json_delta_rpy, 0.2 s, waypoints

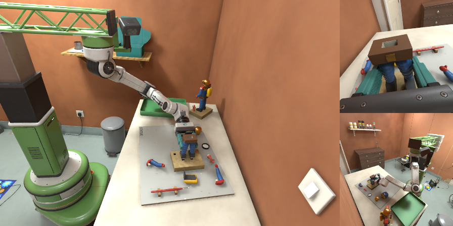R 757 -310 119, 7 -95 -29, -100 -8 1, 62. Base. Camera 568 -935 699, 12 84 -53, 99 -10 6

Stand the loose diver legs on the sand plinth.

{"arm": {"position": {"x": 0.2, "y": 0.0, "z": -4.4}, "grip": 0.55}, "base": {"forward": 0.1, "left": 0.0, "turn_left": 0.0}}
